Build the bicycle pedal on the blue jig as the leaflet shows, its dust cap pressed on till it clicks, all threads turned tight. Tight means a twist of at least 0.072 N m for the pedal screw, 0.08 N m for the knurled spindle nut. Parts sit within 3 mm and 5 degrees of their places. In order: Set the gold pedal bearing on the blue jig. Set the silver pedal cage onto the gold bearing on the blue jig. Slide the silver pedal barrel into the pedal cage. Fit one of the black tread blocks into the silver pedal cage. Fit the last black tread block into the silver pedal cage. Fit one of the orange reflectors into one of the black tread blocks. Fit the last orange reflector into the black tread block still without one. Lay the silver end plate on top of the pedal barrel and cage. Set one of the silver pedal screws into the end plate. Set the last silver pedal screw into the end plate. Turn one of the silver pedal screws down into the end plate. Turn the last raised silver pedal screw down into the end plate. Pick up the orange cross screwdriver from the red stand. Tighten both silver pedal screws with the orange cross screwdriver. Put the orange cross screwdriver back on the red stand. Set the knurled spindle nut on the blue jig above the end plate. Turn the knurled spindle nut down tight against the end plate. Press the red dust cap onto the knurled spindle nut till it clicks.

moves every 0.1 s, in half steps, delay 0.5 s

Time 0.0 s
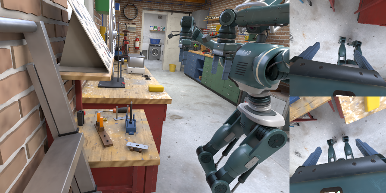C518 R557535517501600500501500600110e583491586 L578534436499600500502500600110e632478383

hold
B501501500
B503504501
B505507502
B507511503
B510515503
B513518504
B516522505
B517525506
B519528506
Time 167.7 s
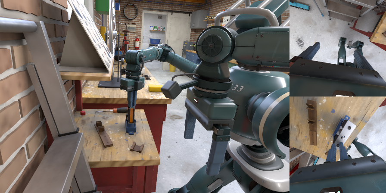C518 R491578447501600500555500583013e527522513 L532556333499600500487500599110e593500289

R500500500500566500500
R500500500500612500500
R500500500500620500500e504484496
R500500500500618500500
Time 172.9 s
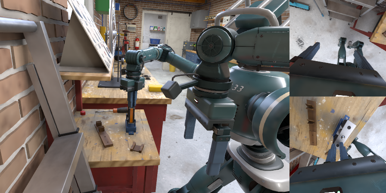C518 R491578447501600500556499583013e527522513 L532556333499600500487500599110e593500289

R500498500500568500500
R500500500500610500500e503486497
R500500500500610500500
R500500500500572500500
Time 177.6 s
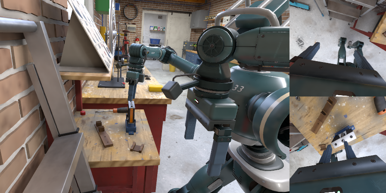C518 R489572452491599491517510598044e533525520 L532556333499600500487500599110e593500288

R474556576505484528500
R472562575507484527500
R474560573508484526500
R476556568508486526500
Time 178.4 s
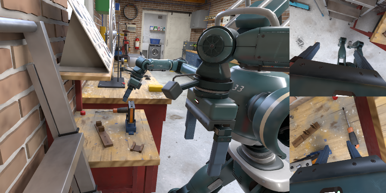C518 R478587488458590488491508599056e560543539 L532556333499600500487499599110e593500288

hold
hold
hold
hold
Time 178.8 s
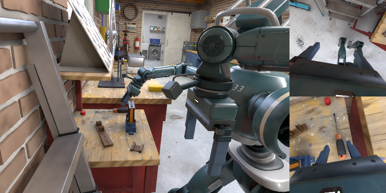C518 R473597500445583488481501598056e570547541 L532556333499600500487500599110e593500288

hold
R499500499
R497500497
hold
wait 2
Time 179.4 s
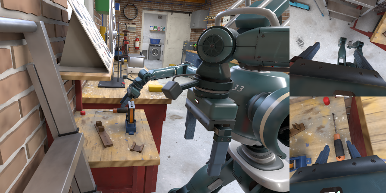C518 R473599501444582488480500598056e570547541 L532556333499600500487500599110e593500288

R500510500
R500520500
R501532501
R501538501499502499500
R500534500
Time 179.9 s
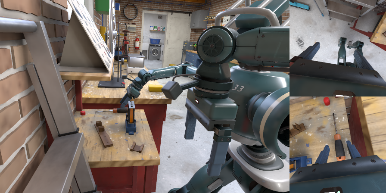C518 R473599500444582488480500598056e570547541 L532556333499600500487500599110e593500288

R500524500
R500512500
hold
hold
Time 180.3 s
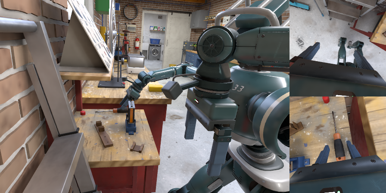C518 R473603500444582488480500598056e570547541 L532556333499600500487500599110e593500288

R500500500500500500460
R500500500500500500460
R500500500500500500460
R500500500500500500460
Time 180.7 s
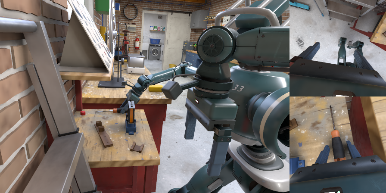C518 R473608500444582489481501598056e568547541 L532556333499600500487500599110e593500288

R500500500500500500467
hold
hold
hold
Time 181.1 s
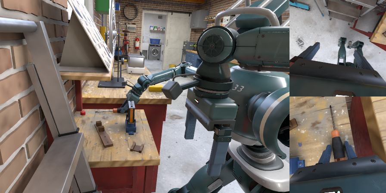C518 R473609500444582489481501598038e568547541 L532556333499600500487500599110e593500288

R500490500499502499500
R501476496493506498500
R500454483480514494500
R503436469468524492500
R506428455459532487500
R512426446454538484500
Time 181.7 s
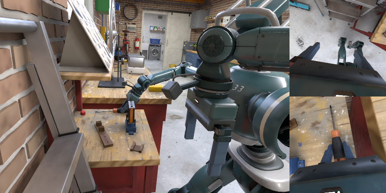C518 R473609500444582489481501598033e568547541 L532556333499600500487500599110e593500288

R514428442451540481500
R516432442451540478500
R518434444452538477500
R518432444454538475500
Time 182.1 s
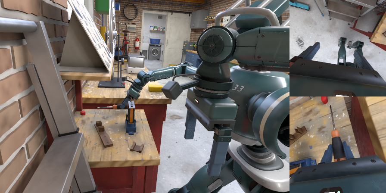C518 R473600497446582483492515599033e569547541 L532556333499600500487500599110e593500288

R518430444454538472500
R515428444455538471500
R512424441454538470500
R511422442455536468500e475474491 Le500502500
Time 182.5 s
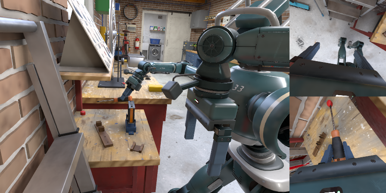C518 R476585485451582470524546585033e567545540 L532556333499600500487500599110e593500288

R509420441457536467500
R511418439457536464500
R515428441460534461500
R516434445461534460500
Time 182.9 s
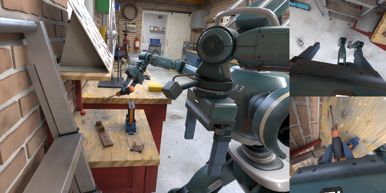C518 R480569473457578456556562555033e563543539 L532556333499600500487500599110e593500288

R522444451462532458500
R526452455462532456500
R526466464467528457500
R523480475472524460500
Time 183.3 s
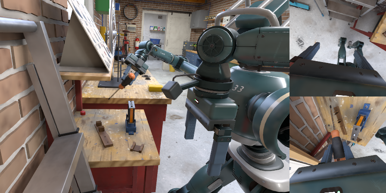C518 R482552460462572442582555516033e557537537 L532556333499600500487500599110e593500288

R514490486481518469500
R506498494490510481500
R501502499496504490500
hold
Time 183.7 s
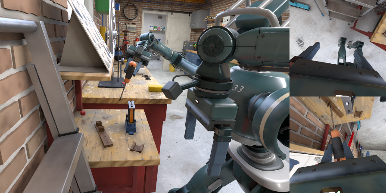C518 R487540449469566431595526482033e553533535 L532556333499600500487500599110e593500288

R500500500
hold
hold
hold
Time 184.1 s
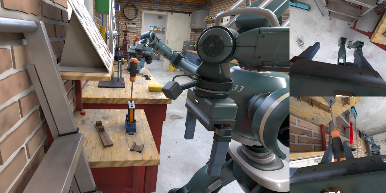C518 R490537446474562426594501467033e553533535 L532556333499600500487500599110e593500288

R501500501
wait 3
R500504500
R500510500
R500516500
R501516499
R501512499501504501500
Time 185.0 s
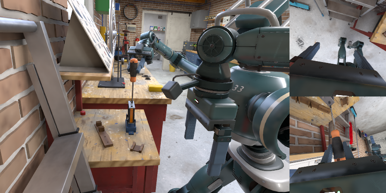C518 R490538446475562426594499467033e553533535 L532556333499600500487500599110e593500288

R500508500501510501500
R499506501500518500500
R497506500500524497500
R497506500500532497500
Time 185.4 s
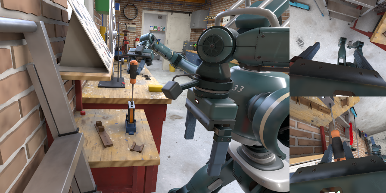C518 R491540446474562426594499467033e554534535 L532556333499600500487500599110e593500288

R499504501500536500500e514492503
R499504501500538500500
R499504501501538499500
R499504501501540499500
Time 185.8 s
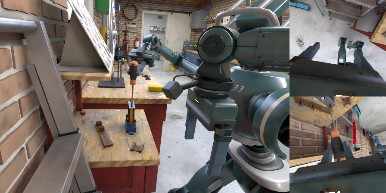C518 R491541446467562429591500458033e555535536 L532556333499600500487500599110e593500288

R499504501501540499500
R499504501499540499500
R499504501499540499500
R499504501500540497500
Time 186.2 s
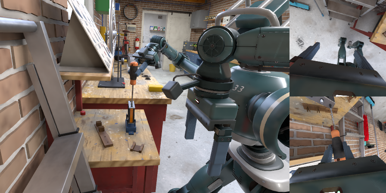C518 R490541446450562440577500436033e558534537 L533556333499600500487500599110e593500288

R499504501500540497500
R499504501500540497500
R500504503499540499500
R500504503499538499500
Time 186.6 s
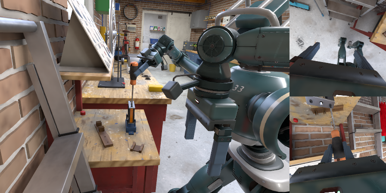C518 R490541446435562456556500417033e556531535 L532556333499600500487500599110e593500288

R501504501500534500500e475454466
R500504500501526499500
R499504501500518497500
hold
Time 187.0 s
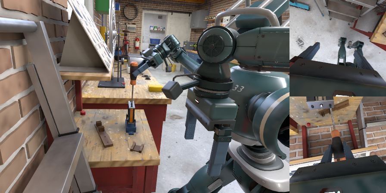C518 R490541447425562476531500405033e551524531 L532556333499600500487500599110e593500288

R500504503499506499500
hold
R500504500
hold
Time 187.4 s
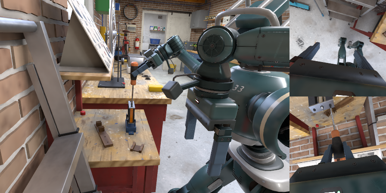C518 R490541447422562492511501401033e546515525 L532556333499600500487500599110e593500288

R500504500499500499500
R500502500499496499500
R500502500499488499500
R500500500499482499500
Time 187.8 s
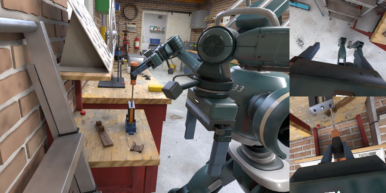C518 R490541447422562493509501400033e545514524 L532556333499600500487500599110e593500288

R500500500500484500500
R500498500500490500500
R501498499500494500500
R500498500500498500500
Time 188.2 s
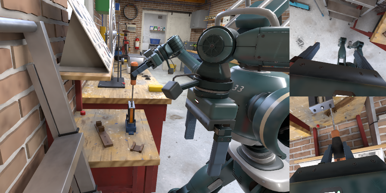C518 R490541447422562491511501401033e545515525 L532556333499600500487500599110e593500288

R500496500
R500494500
R501492499
R500492500
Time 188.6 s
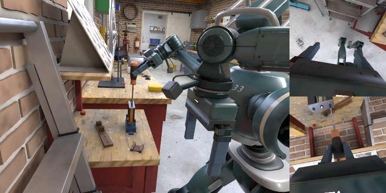C518 R490541447423562484521500402033e548519528 L532556333499600500487500599110e593500288

R500494500
hold
hold
hold
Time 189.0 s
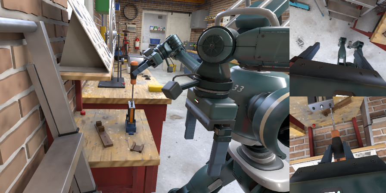C518 R490540447423562483522500402033e548519528 L532556333499600500487500599110e593500288

R500492503500494500500
R498486507500486500500
R497486517500474500500
R495490524500462500500
R495492530500452500500
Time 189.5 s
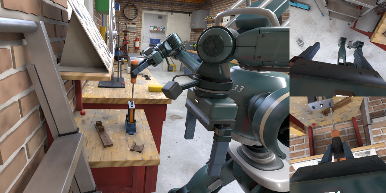C518 R490539447423562483522500402033e548519528 L532556333499600500487500599110e593500288

R495494532500448500500
R495498532501448501500
R497502531501448501500
R497504531501450501500
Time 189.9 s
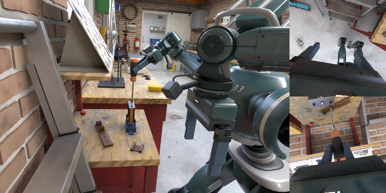C518 R490537448426562475532500405033e551523531 L532556333499600500487500599110e593500288

R497506528499454501500
R498510518499468501500
R498512510501482501500
R500508503503492500500
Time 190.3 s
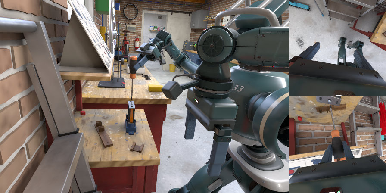C518 R489536455440562450564500423033e560535538 L532556333499600500487500599110e593500288

hold
hold
R500506500
R501510499
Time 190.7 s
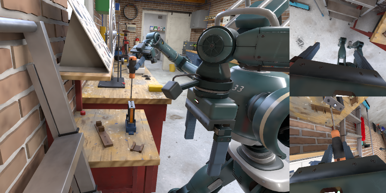C518 R488537461458561433585499447033e562539539 L532556333499600500487500599110e593500288

R500514500
R500514500
R501510501500506500500
R500506500500514500500
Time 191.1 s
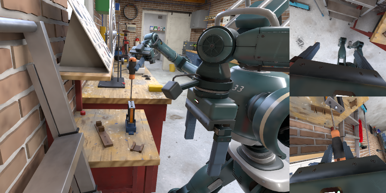C518 R488538461461562432587500450033e562539539 L532556333499600500487500599110e593500288

R499506499499522499500
R497504500500530497500
R499504501500534497500
R500504500500538497500
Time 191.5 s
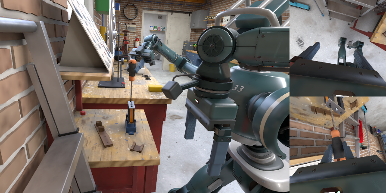C518 R488541461460562432586500450033e563540539 L532556333499600500487500599110e593500288

R500504500500538500500
R499504501500536500500
R499504501499538499500
R499504501499538499500
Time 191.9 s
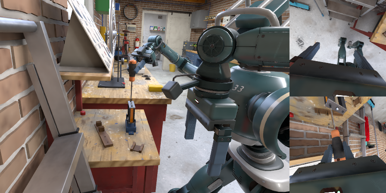C518 R488541461451562439578500437033e565541540 L532556333499600500487500599110e593500288

R500504500499538499500e483474491
R499504501499538499500
R499504501499540499500
R499504501499540499500
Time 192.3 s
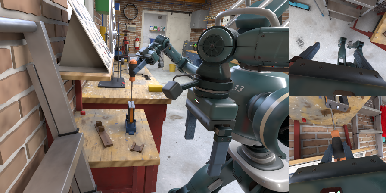C518 R488541462436562454559501419033e564540539 L532556333499600500487500599110e593500288

R500504500499540499500
R500504500499538499500
R500504500499536499500
R500504500499534499500
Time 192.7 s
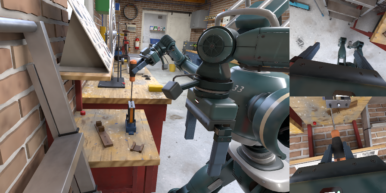C518 R488541462426562473535501406033e561535538 L532556333499600500487500599110e593500288

R500504500499526499500
R499504501497516500500
R500504503496510499500
hold
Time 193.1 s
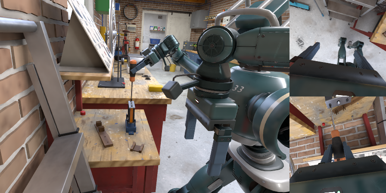C518 R488541462422562494509501400033e554528534 L532556333499600500487500599110e593500288

R500504500499504499500
hold
R500504500499502499500
R500504500499500499500
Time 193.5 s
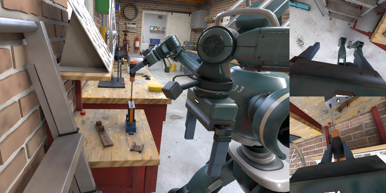C518 R488541462422562507492502400033e549522530 L532556333499600500487500599110e593500288

R500502500499494499500
R500502500499488499500
R500502500499484499500
R500502500500486500500
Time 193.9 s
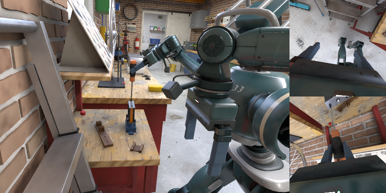C518 R488541462422562508491501400033e548522529 L532556333499600500487500599110e593500288

R500500500500488500500
hold
hold
R500498500
